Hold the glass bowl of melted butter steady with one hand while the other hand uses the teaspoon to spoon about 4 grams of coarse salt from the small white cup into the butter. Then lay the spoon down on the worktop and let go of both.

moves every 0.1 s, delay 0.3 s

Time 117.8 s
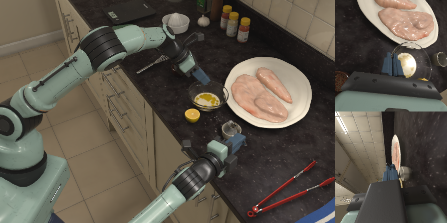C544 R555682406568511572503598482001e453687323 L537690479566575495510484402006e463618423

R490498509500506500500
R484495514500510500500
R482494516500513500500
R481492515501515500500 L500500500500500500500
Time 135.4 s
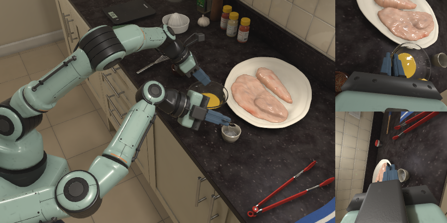C544 R544671411591542499465574442001e453664350 L538690478566575495510484402006e463617423

hold
hold
hold
hold
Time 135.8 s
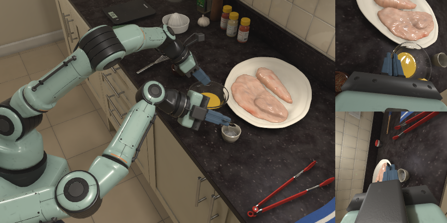C544 R544671411591542499465574442001e453664349 L538690478566575495510484402006e462617423

R501504500499499500500
R502509500498497501500
R503518500497495501500
R504525500496494502500
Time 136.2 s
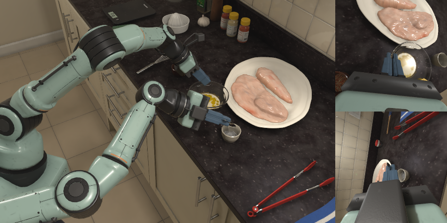C544 R544671411591542499465574442001e453664349 L538690478566575495510484402006e462617423

R503527501496495502500
R502525501497496502500
R501521500501498500500
R500518498505499498500
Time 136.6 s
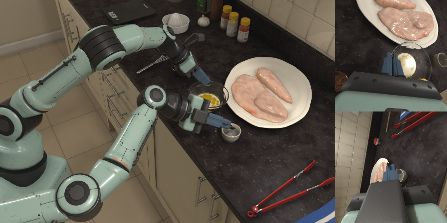C544 R545675411590543501467572439001e453665348 L538690478566575495510484402006e462617423

R499516497511500494500
R498514497516500492500
R499514499519500490500e500532478
R500513500519500491500e498532483
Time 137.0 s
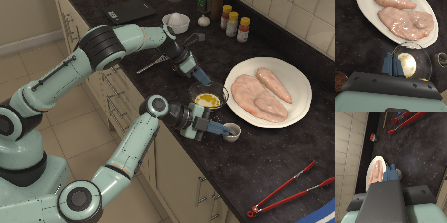C544 R546682411590544504468571438001e454669346 L538690478566575495510484402006e462617423

R500510501515500493500
R500505501510500495500
R500501500508500496500e500505493
R500498500509500495500e501500491
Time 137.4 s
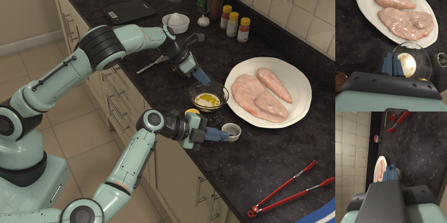C544 R545686410594533511476584452001e454678339 L538690478566575495510484402006e463617423

R500496498512500494500
R499494496514500493500e500504486
R497490494516499492500e500503483
R496487492515500492500e500504482
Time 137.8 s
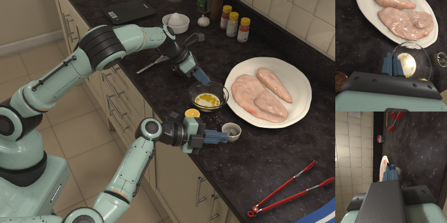C544 R545688410595526514481590462001e454682337 L538690478566575495510484402006e463617423

R496486492512500493500e500503484
R496488493508500496500e500503489
R498492495
R499496497502500499500
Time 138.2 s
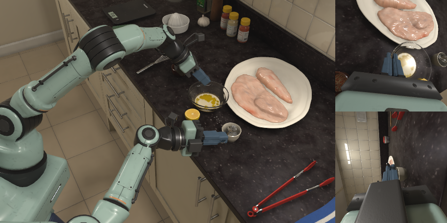C544 R545685409597516518488596476001e454683332 L538690478566575495510484402006e462617423

hold
hold
hold
hold
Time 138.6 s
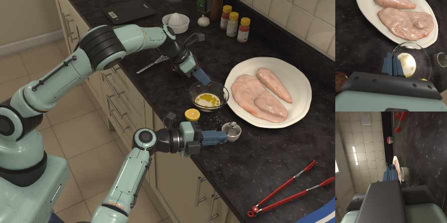C544 R544682407598511518492598483001e454683329 L538690478566575495510484402006e462617423

hold
hold
R496499506500501500500
R493496512
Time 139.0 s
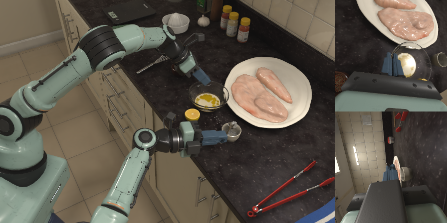C544 R544682407598511519492598484001e454683329 L538690478566575495510484402006e462617423

R486493523500503500500
R481490531500504500500
R477488539499505500500
R476488542497505501500
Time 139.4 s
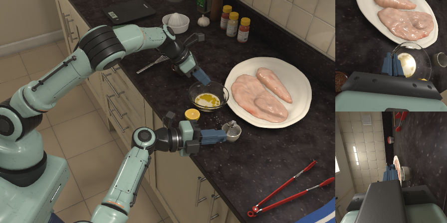C544 R543681408598511518492598483001e454683330 L538690478566575495510484402006e462617423

R477489543493504502500
R478490542489503502500
R480491541486502503500e489482546
R482491539484501503500
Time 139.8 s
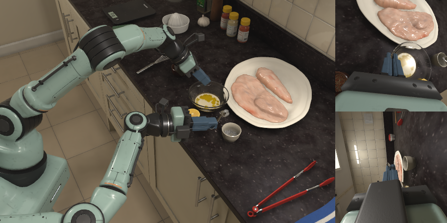C544 R537678419598511514491598483001e453680341 L538690478566575495510484402006e462617423

R487492533482498502500
R492493527481495501500
R498493519480492500500
R502493514480490500500
